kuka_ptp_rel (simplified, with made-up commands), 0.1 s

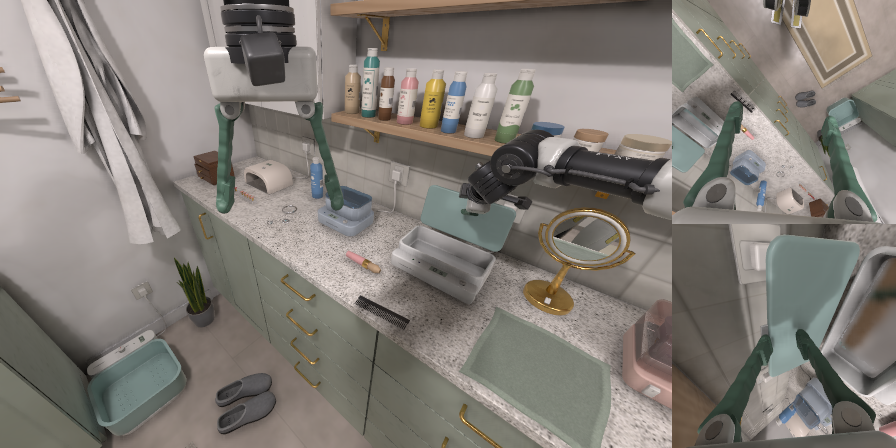R joints 124 33 -106 64 -49 -30 47, 889 -436 209, 73 -31 -62, -57 24 -79, 38. L joints 168 2 -111 80 -84 54 161, 511 48 437, 0 0 -100, 0 100 0, 124. Torso joints 469. Camera 201 -5 602, 83 -4 -55, -5 -100 0

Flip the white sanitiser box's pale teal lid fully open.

R: PTP_REL {A1 0.15, A2 0.31, A3 0.65, A4 2.16, A5 -1.85, A6 -0.92, A7 1.71}
R: GRIP(48.1)
